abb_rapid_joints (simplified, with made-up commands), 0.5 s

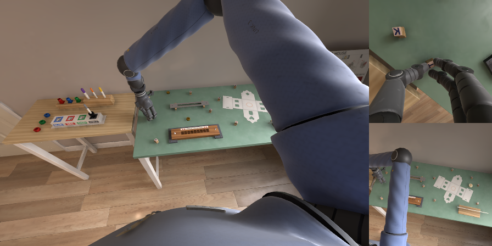R joints 108 -2 -128 92 -54 18 -41, 730 137 831, -2 -4 -100, -72 -69 4, 3, tips 0 -15 176, 15 15 179, -15 6 176. Torso joints 674. Base. Camera 133 -12 1484, 62 -8 -78, -14 -99 0
MoveAbsJ [108.0,-1.8,-127.6,91.9,-53.9,17.9,-40.9], v10, fine, tool0;
g_MoveTo 2.7;
Set_thumb [0.0,-14.9,176.1];
Set_index [15.2,15.1,179.4];
Set_middle [-15.2,5.5,176.1];
Set_torso [674.5];
Set_base [0.0,0.0,0.0];

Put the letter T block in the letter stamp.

MoveAbsJ [108.7,-1.4,-127.2,92.6,-54.5,18.3,-40.4], v30, fine, tool0;
g_MoveTo 0.0;
Set_thumb [0.0,-8.9,174.1];
Set_index [15.2,4.4,175.6];
Set_middle [-15.2,5.2,176.1];
